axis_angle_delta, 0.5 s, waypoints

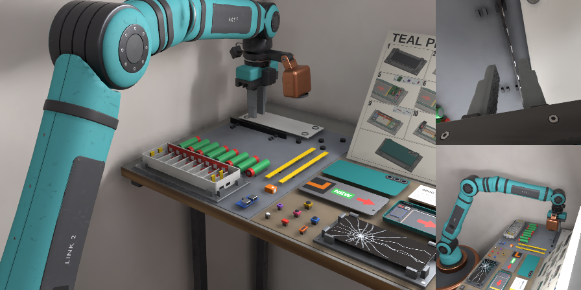R 848 -334 857, -1 0 -100, 81 -58 -1, 24. Camera -405 -367 1337, 90 10 -41, 10 -100 -2

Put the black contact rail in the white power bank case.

position: 0.5 -0.2 -1.9; rotation: -0.29 -0.93 -0.23 0.2; gripper: 1.4
